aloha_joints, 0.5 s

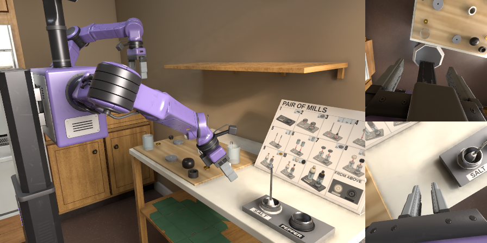R joints 52 109 100 131 -118 -54 -96, 402 -479 81, 49 -22 -85, -42 -91 0, 25. L joints 146 34 66 106 100 109 -153, 400 100 381, 0 0 -100, 0 -100 0, 94. Torso joints 732. Base. Camera -199 -1058 475, 57 79 -24, 80 -60 -5
[2.544, 0.591, 1.147, 1.850, 1.753, 1.899, -2.671, 1.00, 0.916, 1.904, 1.751, 2.281, -2.059, -0.940, -1.679, 0.26, 0.732, 0.000, 0.000, 0.000]

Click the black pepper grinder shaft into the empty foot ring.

[2.543, 0.591, 1.147, 1.851, 1.752, 1.898, -2.670, 1.00, 0.953, 1.618, 1.761, 2.332, -2.181, -1.064, -1.670, 0.26, 0.732, 0.000, 0.000, 0.000]
